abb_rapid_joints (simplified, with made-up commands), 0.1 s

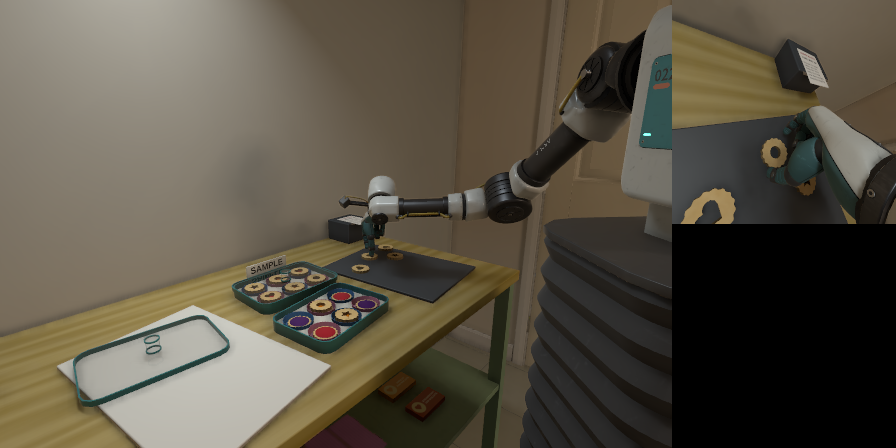R joints 9 43 74 6 -77 77, 393 -635 38, 0 1 -100, 14 -99 -1, 40, tips 15 9 125, 15 84 126, 6 44 74, -10 41 66, -22 39 60. Torso joints 430. Base. Camera 453 455 411, 4 -97 -26, -100 -3 -3
MoveAbsJ [9.0,42.8,74.4,6.4,-76.6,76.8], v10, fine, tool0;
g_MoveTo 39.8;
Set_thumb [15.1,9.1,124.8];
Set_index [14.9,84.1,125.6];
Set_middle [6.3,43.7,74.0];
Set_ring [-10.3,40.5,66.1];
Set_little [-21.6,38.7,59.6];
Set_torso [430.1];
Set_base [0.0,0.0,0.0];

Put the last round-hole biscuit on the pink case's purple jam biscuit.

MoveAbsJ [9.4,41.1,72.2,4.2,-74.9,76.8], v100, fine, tool0;
g_MoveTo 40.3;
Set_thumb [15.1,9.2,124.8];
Set_index [14.9,85.0,125.6];
Set_middle [6.3,43.7,73.7];
Set_ring [-10.3,40.3,65.5];
Set_little [-21.3,38.7,59.5];
Set_base [0.1,0.0,0.0];
